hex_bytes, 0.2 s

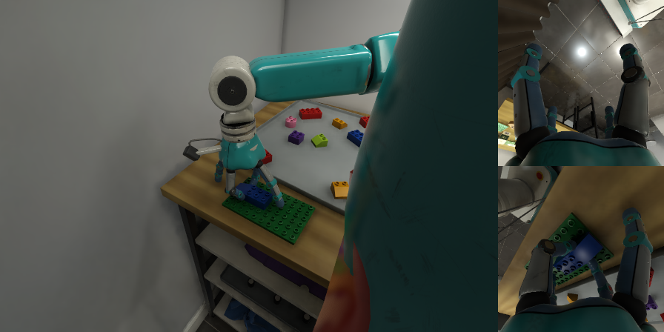R -5 350 344, 10 99 -7, 57 0 82, 25, tips 0 -18 122, 76 0 122, 0 20 122, -76 0 122. L -295 188 -511, 0 100 0, 53 0 85, 126, tips 0 73 123, 73 0 123, 0 -73 123, -73 0 123. Base. Head -58 40. Camera 373, 0 64 77, 100 0 0

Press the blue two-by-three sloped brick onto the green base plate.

7F18087E3800800800CA580075B8498008008008008E986F800800800800800800800800800000800800800800800800800800800800800800800800800800800
